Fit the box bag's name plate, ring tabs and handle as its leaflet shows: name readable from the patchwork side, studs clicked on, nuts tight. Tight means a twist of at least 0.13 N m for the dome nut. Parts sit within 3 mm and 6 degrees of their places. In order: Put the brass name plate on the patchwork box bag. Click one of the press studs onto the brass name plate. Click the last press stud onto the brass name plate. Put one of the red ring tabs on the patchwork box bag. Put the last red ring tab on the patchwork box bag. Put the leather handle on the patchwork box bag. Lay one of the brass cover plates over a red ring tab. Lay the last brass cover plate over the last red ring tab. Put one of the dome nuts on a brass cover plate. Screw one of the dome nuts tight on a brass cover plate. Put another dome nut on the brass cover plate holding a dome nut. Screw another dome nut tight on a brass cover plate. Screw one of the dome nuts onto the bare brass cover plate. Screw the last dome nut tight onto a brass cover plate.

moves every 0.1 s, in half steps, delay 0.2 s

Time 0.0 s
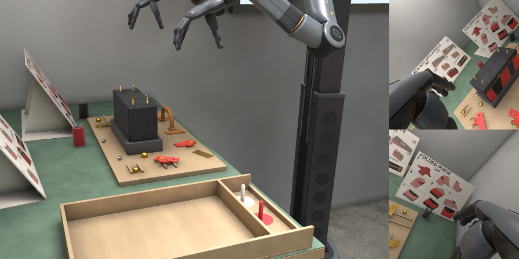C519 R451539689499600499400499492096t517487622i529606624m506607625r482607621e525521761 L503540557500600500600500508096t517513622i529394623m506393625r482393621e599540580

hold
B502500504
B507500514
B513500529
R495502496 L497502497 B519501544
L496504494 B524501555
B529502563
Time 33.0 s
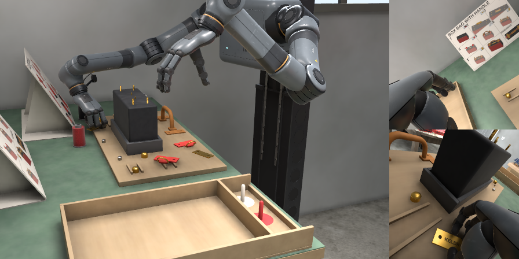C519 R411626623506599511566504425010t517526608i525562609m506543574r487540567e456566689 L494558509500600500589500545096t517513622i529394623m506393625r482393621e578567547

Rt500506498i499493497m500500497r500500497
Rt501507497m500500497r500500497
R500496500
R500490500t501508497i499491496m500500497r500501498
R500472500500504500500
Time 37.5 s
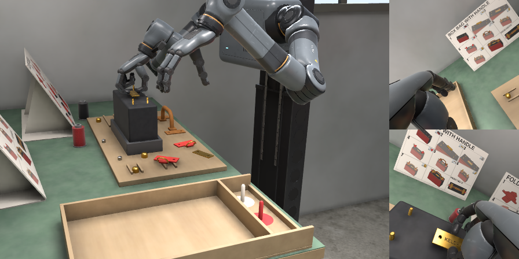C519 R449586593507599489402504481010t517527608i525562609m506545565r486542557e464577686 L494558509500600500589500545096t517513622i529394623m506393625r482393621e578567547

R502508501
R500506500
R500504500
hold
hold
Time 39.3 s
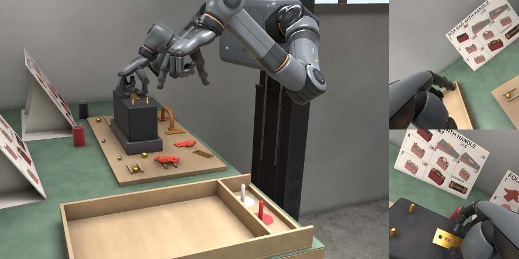C519 R449588593507599489402504481010t517527608i525563609m506545564r486542557e465577687 L494558509500600500589500545070t517513622i529395624m506456575r487460567e578567547

Rt500497500i500503500
Rt500496501i501504500
Rt500498500i500504500
Ri500504501
R493486506e491490505 L485500513500502500500t500495502i499510502
R484458517502498501500i500502501 L461498533500504500500t500489502i498516500
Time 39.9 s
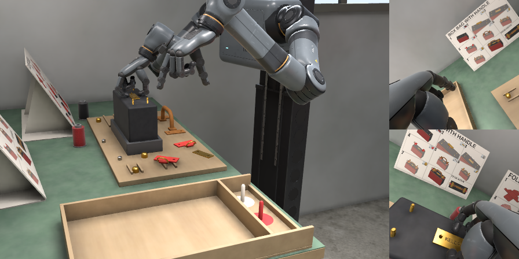C519 R449588593507599489402504481016t517523609i526566609m506545565r486542557e465577687 L494558509500600500589500545070t517513622i529395624m506456575r487460567e578567547

R466438535501496503500t500501500i500501500m500499503r500499503 L435506552500510500500i499515498
R448436556503492503500m500500505r500498506 L420524565500520500500t500490500i499512492
R436438568505490502500i500500499m500499507r500498507 L419546567500528500500t500491496i499511486
R432438572507490503500t500501499m500500506r500499506 L428568562500532500500t500490491i499511487
R432442572508488506500m500500505r500500504 L436582554499536502500t500488485i499510492
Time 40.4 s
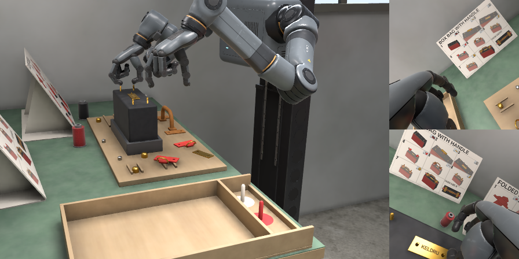C519 R442577601505599491403503477016t517524608i526569610m506544568r487541559e460573691 L481560518500600500593500537050t517502624i527413622m506456575r487460567e571567548

R434444573508488506500r500500503e480464559 L441592548499538502500t500488487i499510497
R430452576506490505500e477448575 L444596547500538500500t500489492
R427460579505490504500e487452577 L443596549502538501500t500489497
R426474581505492504500e501472566 L443594549501536503500t500490499i500504500
R428488577504494502500e508486559 L443594549499534502500t500499499i500502499r500500499
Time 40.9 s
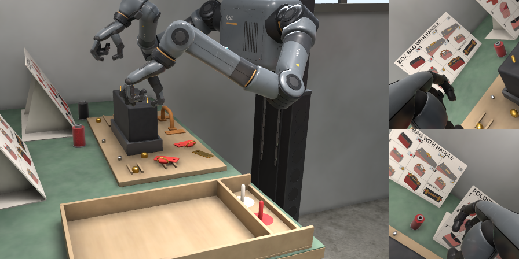C519 R423562621501600498406501467015t517525607i526569609m506544574r487540566e455563707 L463583533501600500600499504024t517484609i526430609m506456575r487460567e564572554

R448498557502498501500 L446594546499532502500t501496498i500508497m500500497r500500498
R477500527 L448592542499526502500t500501500i500502500m500499500r500499500
L457586536501518503500t500498500i500500501r500500501
L472576523i500499502m500500501r500500501
L485552513500502500500t500493498i499506498m500500499r500500498
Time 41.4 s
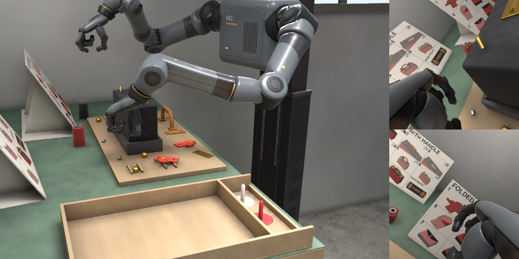C519 R407558638500600500407500463015t517525607i526569609m506544575r487540567e456559721 L447608547501600500596499473012t518475607i525437607m506456573r487460566e554575561

L495524506t500499500i500499500m500501500r500500499
L499504502499500502500t500499501r500500501
Lm500500501r500500501
Lr500500501
hold
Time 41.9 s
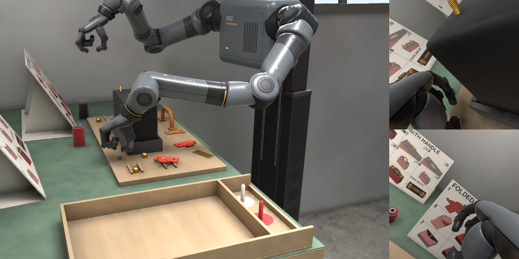C519 R407558638500600500407500463015t517525607i526569609m506544575r487540567e456559720 L443620550500600500595500469010t517473607i526436608m506456575r487460566e550576565

L501500498
L500502496
L501506492
L501508492
L501508492497498501500
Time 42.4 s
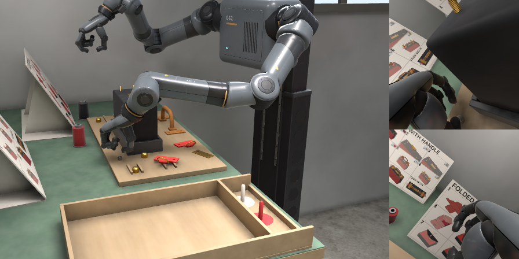C519 R408558638500600500407500463015t517525607i526569609m506544575r487540567e456559720 L443620550500600500595500469011t517473608i526434609m506456575r487460567e550576565

L502508495
R500500500 L503510499
L500510500
L500510500
L500510500
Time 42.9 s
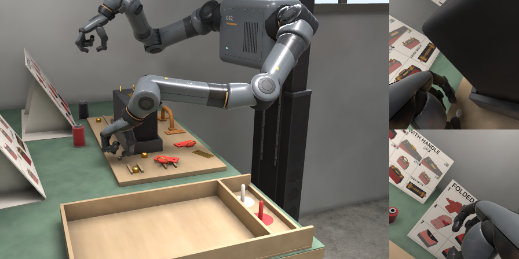C519 R407558638500600500407500463015t517525607i526569609m506544575r487540567e456559720 L444623548500600499595500470011t517473608i526434609m506456575r487460567e551577565

L500512500
L500512500
L500510500
L502510501
L502510501
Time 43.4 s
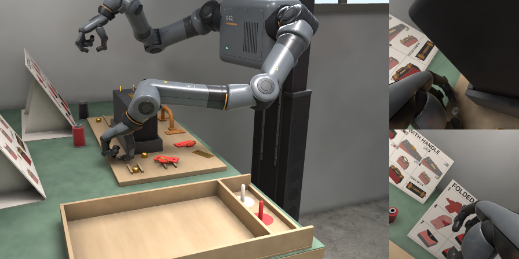C519 R407558638500600500407500463015t517525607i526569609m506544575r487540567e456559720 L444626548500600499595500470011t517473608i526434609m506456575r487460567e550577565

L500498500
hold
hold
hold
hold
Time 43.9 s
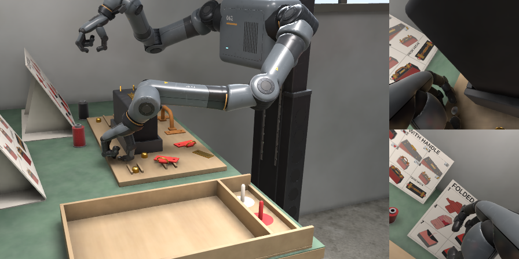C519 R407559638500600500407500463015t517525607i526569609m506544575r487540567e456559720 L444626548500600499595500470011t517473608i526434609m506456575r487460567e550577565

hold
L500502500
Lt500497500i500502501
Lt500495500i500504500
Li500505500
Li500505500
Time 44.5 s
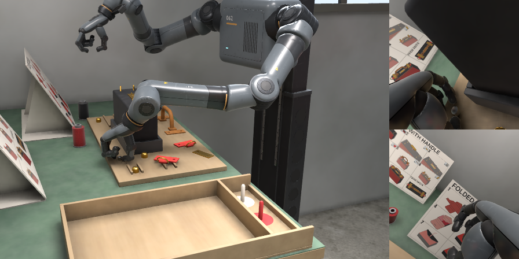C519 R408558638500600500407500463015t517525607i526569609m506544575r487540567e456559720 L444626548500600499595500470010t517472608i526435609m506456575r487460567e550577565

Li500505500
Li500505500
Lt500499500i500505500
Lt500502500i500501500
Lt500499499i500502499m500500499r500500499
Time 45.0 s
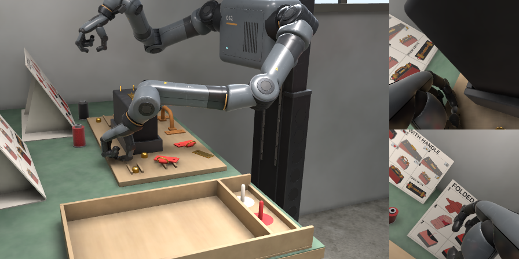C519 R407558638500600500407500463015t517525607i526569609m506544575r487540567e456559720 L444626548500600499595500470002t517468608i525442609m506456575r487460567e550577565

Lt500497498i500502498m500500497r500500497
hold
Lt501496499i500504499m500500497r500500497
Lm500500497r500500497
Lm500500497r500500497
Lm500500497r500500497
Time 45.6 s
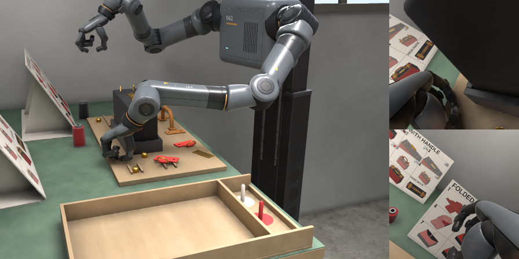C519 R407559638500600500407500463015t517525607i526569609m506544575r487540567e456559720 L444627548500600499595500470001t517467607i525443608m506456572r487460564e550577565

L502500501t500498500i500502499m500500497r500499498
L502494501
L500484500m500500499r500499500
L498462504500502500500m500500501
L499438508500504500500
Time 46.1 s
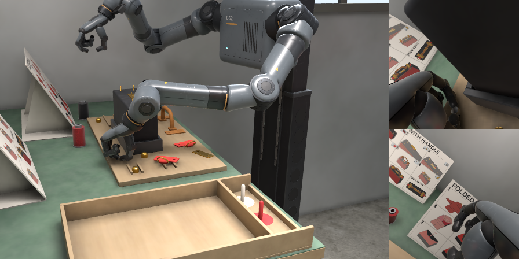C519 R407559638500600500407500463015t517525607i526569609m506544575r487540567e456559720 L444626548500600499595500470001t517468608i525443609m506456567r487459560e551577565

L500410515500508500500
L499390522502512501500
L497384525503516499500
L498382528501516498500
L499382532501514498500t501497499r500500501
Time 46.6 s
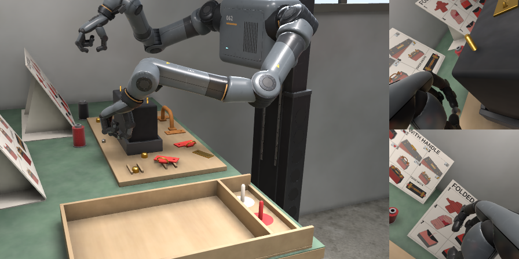C519 R407558638500600500407500463015t517525607i526569609m506544575r487540567e456559720 L443607551499600499594501465001t517468608i525443609m506456568r487459560e550573562

L504388539503512499500t501496498i500504498
L518418561503508499500m500500499r500500499
L531454582m500500498
L533490596t501496499r500499498
L527520600i500504498m500500498r500499498
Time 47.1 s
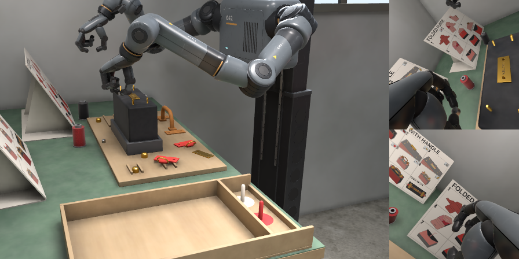C519 R407559638500600500407500463015t517525607i526569609m506544575r487540567e456559720 L445578562500600500589500454001t517467607i525444609m506456568r487459561e546565559

L518534585
L513534563
L507522534
hold
L502500501t501497499
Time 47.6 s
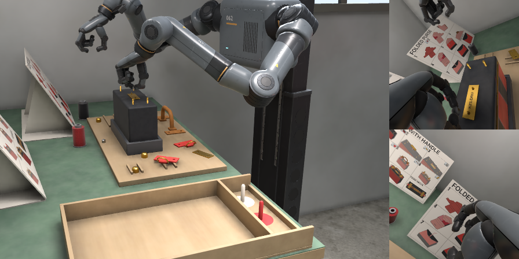C519 R407558638500600500407500463015t517525607i526569609m506544575r487540567e456559720 L451582586500600500589500454001t517467607i525444609m506456566r487458558e550575563

Li500503499m500500501r500501501
L500502500t501498499m500500502r500501502
L498514499
L498524499498500499500m500500502r500500502
L498516499
